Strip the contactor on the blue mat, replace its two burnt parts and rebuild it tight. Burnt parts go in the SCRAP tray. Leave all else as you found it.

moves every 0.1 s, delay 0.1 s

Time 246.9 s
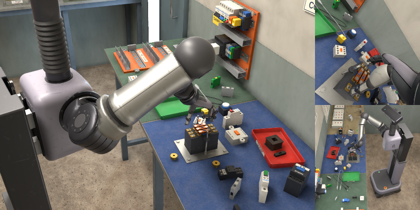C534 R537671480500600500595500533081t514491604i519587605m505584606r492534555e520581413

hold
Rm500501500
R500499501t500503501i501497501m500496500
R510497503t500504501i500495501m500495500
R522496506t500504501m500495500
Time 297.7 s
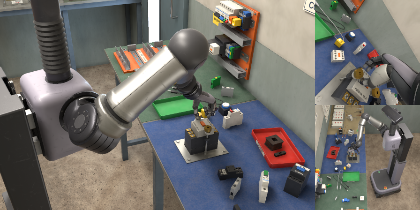C534 R539669485500600499595500531027t506518604i520557605m505557605r492534556e516578419

R480499520t512508501e496502515
R481501504
R487500485t501502500
R495499473
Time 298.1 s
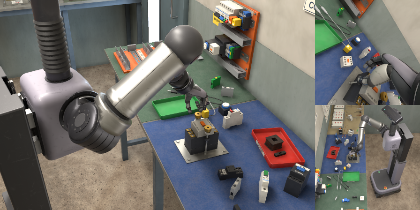C534 R533669492500600499595500532024t514521605i520558605m505557605r492534556e515579425

R504499468
R511500467
R515500473t499499500m499491499
R517500483i499494499m500495499
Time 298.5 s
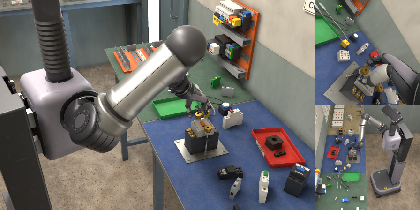C534 R534669483500600500595500532028t513521605i521563606m505561606r492534556e515576417

R515499502m500499500
R510500517m500501500
R501500528
R493500532
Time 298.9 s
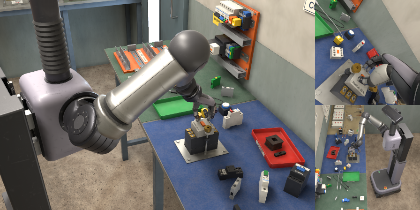C534 R539669481500600500595500531024t512520605i520558605m505557605r492534556e517577415

R486499531
R482499527t510505500
R481499515t511510499
R482500497t504505499
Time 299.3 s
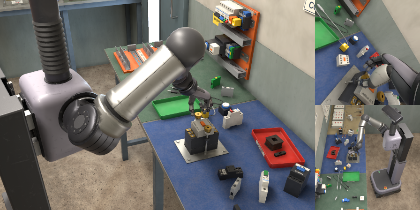C534 R536669491500600500595500532028t510517605i520558605m505558605r492534556e515579424

R489499479t500501500
R498499473
R508500482
R513501491
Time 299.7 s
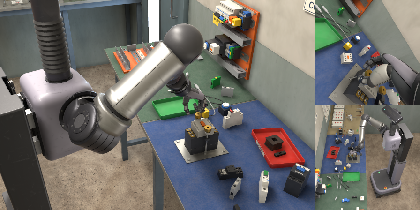C534 R532669488500600500595500532027t514521604i520558605m506564607r492534556e514577422

R510500497m499491498
R504499500
Rm500499500
Rm500501500
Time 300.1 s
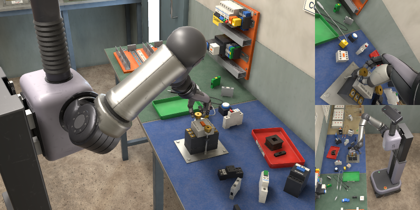C534 R535669485500600500595500532024t513521605i520558605m505557605r492534556e515577419

hold
R499500498m500501500
R498500487
R499499478
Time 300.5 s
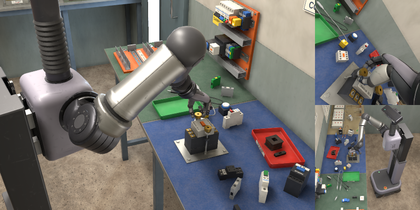C534 R535669485500600500595500532024t513521605i520558605m505558605r492534556e515577419

R506499480
R512499490
R513500506
R507500520
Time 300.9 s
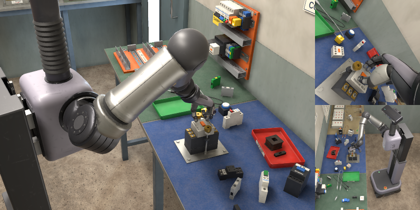C534 R538669479500600500595500531024t513521605i520558605m505558605r492534556e516576414

R498500529
R491499532
R485499530
R481499526t511506500
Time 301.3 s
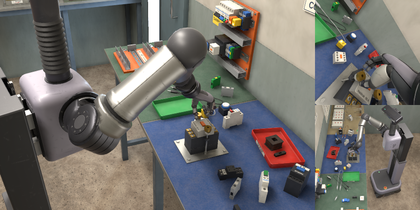C534 R538669487500600500595500532032t503513604i520558605m505558605r492534556e516578420

R482500512t510510499
R484500495t503503499
R490498479t499500500
R498498471
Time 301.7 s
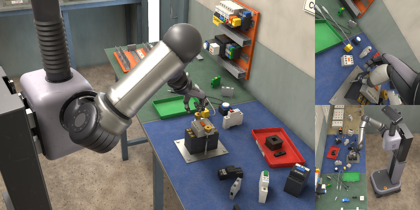C534 R532669491500600500595500532023t515522604i520558605m505558605r492534556e514578425

R507499469
R513501468e508499471
R516501476m499491498
R517500488
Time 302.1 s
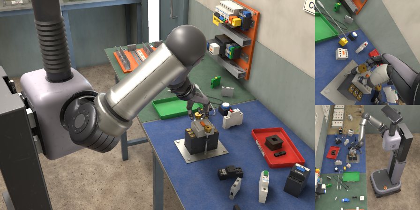C534 R535669481500600500595500532027t513521604i521562606m505559605r492534556e515576417

R514500506m500499500
R508500520m500501500
R498500530
R491499532
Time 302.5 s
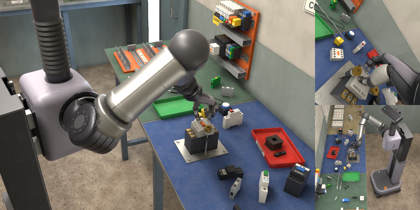C534 R540669483500600500595500531025t512520604i520558605m505557605r492534556e517577416

R485499530
R481499526t512506500
R482500513t511510500
R484500495t503504500
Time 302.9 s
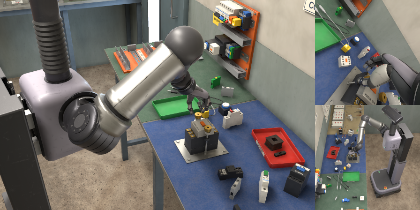C534 R534669492500600500595500532026t513519604i520558605m505558605r492534556e515579425

R491498479t499500500
R498498470
R506499468
R512501468
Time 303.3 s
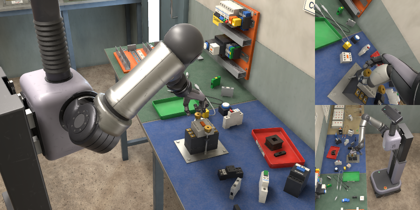C534 R532669486500600500595500532028t513521604i520558605m507566606r492534556e514577422

R516501476m499491498
R517500488i498493499
R514500506m500499500
R508500520i500499500
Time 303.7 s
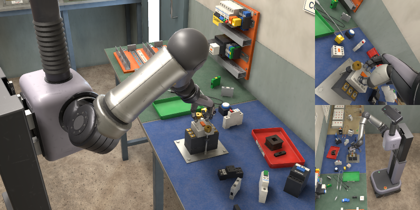C534 R538669479500600500595500532024t513521604i520558605m505557605r492534556e516576414

R499500530i500501500
R491499532m500501500
R484499530
R481499526t512506501
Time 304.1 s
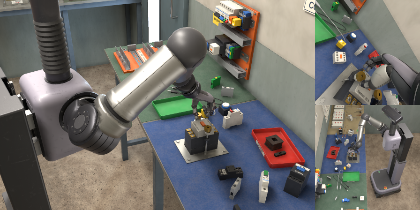C534 R538670487500600499595500532032t503513604i520558605m505558605r492534556e516578421

R482500513t511510500
R484500495t503504500
R490498479t499501500
R498498470t498499500
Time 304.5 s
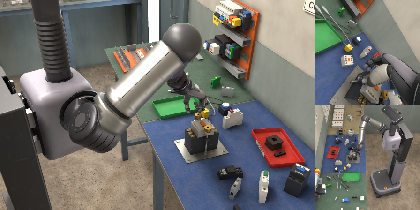C534 R532670491500600500595500532024t515522604i520558605m505558605r492534556e514578426

R507499468
R512501468m498493499
R516501476i499497500m498490498
R517500489i498493499m500496499
